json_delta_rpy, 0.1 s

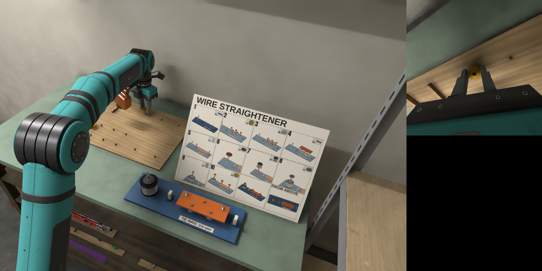R 928 -140 33, 0 0 -100, -59 -81 0, 28. Camera -41 -347 763, 74 -4 -67, 1 -100 7

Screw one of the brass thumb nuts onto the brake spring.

{"arm": {"position": {"x": -21.9, "y": -3.6, "z": 9.5}, "rotation": {"roll": 0.0, "pitch": 0.0, "yaw": -0.5}, "grip": 0.18}}
